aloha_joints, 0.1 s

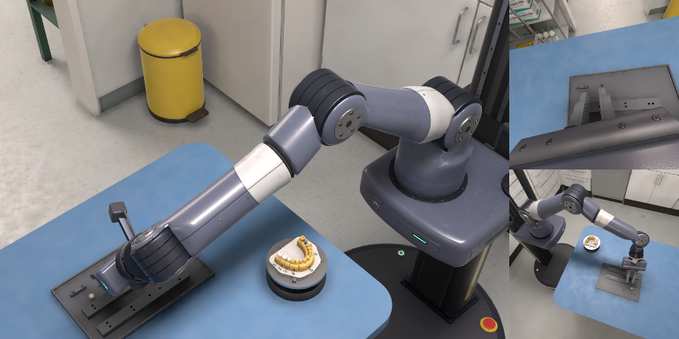R joints 2 65 40 -44 69 -90, 726 -171 84, 14 -66 -74, -98 -21 0, 19. Torso joints 513. Base. Camera 985 540 1061, -45 -54 -72, -77 64 0
[0.039, 1.138, 0.702, -0.772, 1.206, -1.570, 0.17, 0.513, 0.000, 0.000, 0.000]

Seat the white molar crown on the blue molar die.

[0.058, 1.235, 0.566, -0.774, 1.202, -1.614, 0.17, 0.513, 0.000, 0.000, 0.000]
